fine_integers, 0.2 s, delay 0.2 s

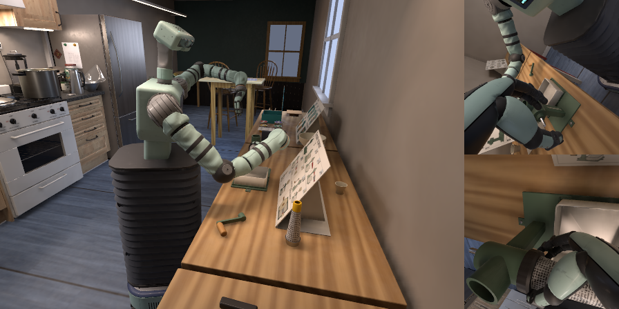R 444 -19 152, -45 89 -2, 4 -1 -100, 53, tips 3 11 103, 22 78 105, 5 75 105. L 404 238 271, 22 -9 -97, 39 92 0, 45, tips 13 -10 104, 20 -68 106, 6 -68 105. Base. Camera 185 -1186 598, 11 92 -37, 99 -12 2
44403,-1874,15180,-15561,-3934,3351,5305,269,1071,10342,2205,7766,10522,471,7508,10485,40432,23842,27147,5768,28516,-658,4465,1251,-1043,10431,1983,-6759,10552,553,-6778,10512,0,0,0

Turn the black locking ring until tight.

44377,-1516,15218,-16730,-5425,1875,7380,1273,-328,10452,2034,8123,10521,525,8181,10504,40426,23906,27133,5769,28525,-660,4510,1234,-964,10429,1981,-6764,10550,550,-6780,10508,-3,-4,-4
